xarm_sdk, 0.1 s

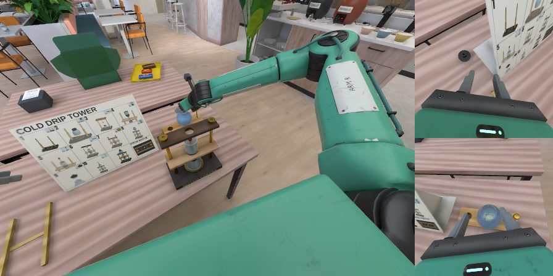R 708 -97 926, 64 35 -69, 49 -87 1, 74. L 541 548 913, 51 -33 -80, -56 -83 -2, 44. Base. Camera 127 -24 1363, 61 -21 -77, -33 -94 0
right.set_servo_cartesian([707.6, -97.3, 926.3, 179.0, -46.4, 29.9])
right.set_gripper_position(570)
left.set_servo_cartesian([541.4, 548.3, 913.1, -178.8, -37.2, -34.8])
left.set_gripper_position(342)
base.move(0.0, 0.0, 0.0)

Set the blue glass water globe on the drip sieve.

right.set_servo_cartesian([707.8, -97.4, 926.3, 179.0, -46.4, 29.9])
left.set_servo_cartesian([577.6, 576.7, 885.6, -179.6, -41.1, -26.3])
base.move(0.0, 0.1, 0.0)
